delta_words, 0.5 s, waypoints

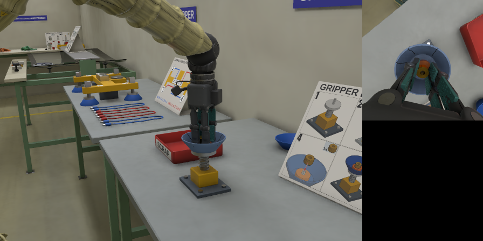R 51 311 954, 0 100 0, 46 -1 89, 25. Camera 458, -1 27 96, 100 3 0

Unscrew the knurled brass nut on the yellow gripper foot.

R near 1 ccw 20 close 4
